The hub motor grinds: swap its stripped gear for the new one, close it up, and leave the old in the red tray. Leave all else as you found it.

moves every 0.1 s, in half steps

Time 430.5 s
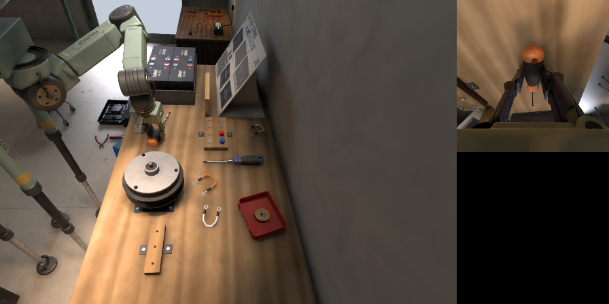C547 R446651412504597525401500516032e417588483

hold
hold
hold
hold
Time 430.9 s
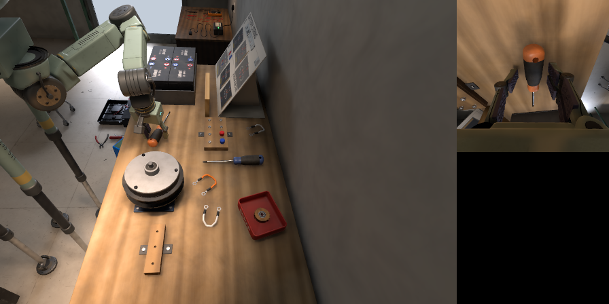C547 R446651412504597525401500516055e417588483

R500496500
R500488500
R502468502
R502436502
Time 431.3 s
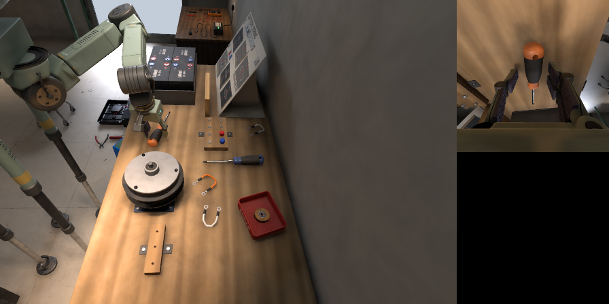C547 R446648412504597525401500516055e417586483

R498412500
R488406500
R474412503
R458416505
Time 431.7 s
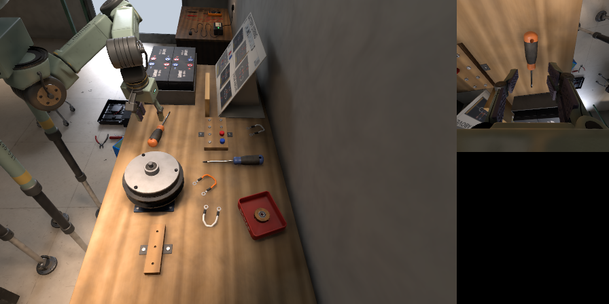C547 R444629412504597525401500516055e412578482

R448428505
R450442505
R460460505
R472472503
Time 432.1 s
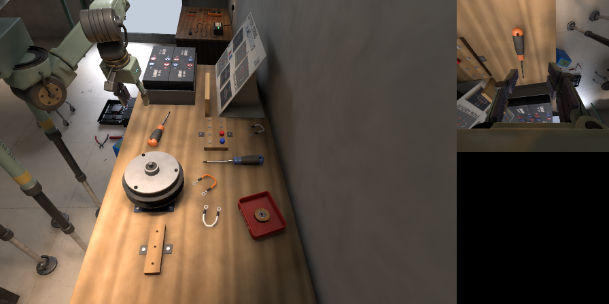C547 R434616413504597525401500516055e406573483

R482482501
hold
R498500500
hold
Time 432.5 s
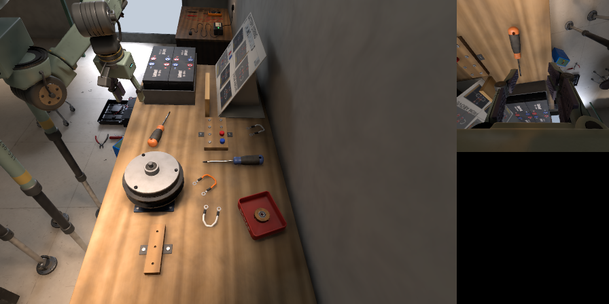C547 R432614413504597525401500516055e405572484

hold
hold
hold
hold
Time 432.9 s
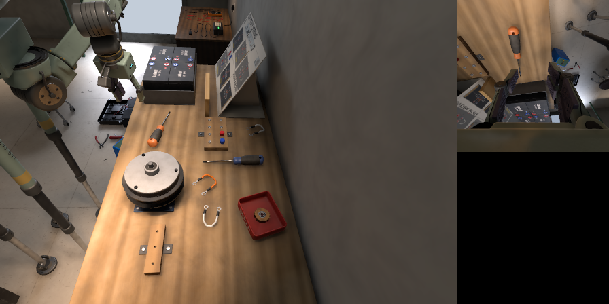C547 R432614413504597525401500516055e405572484

hold
hold
hold
hold
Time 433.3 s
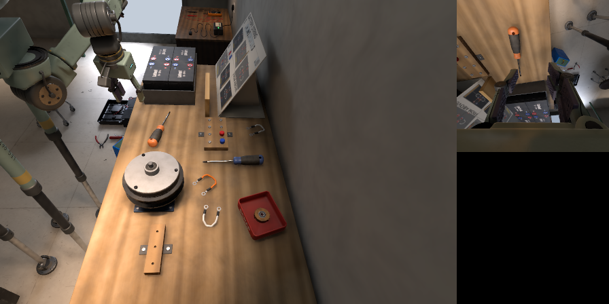C547 R432614413504597525401500516055e405572484

done
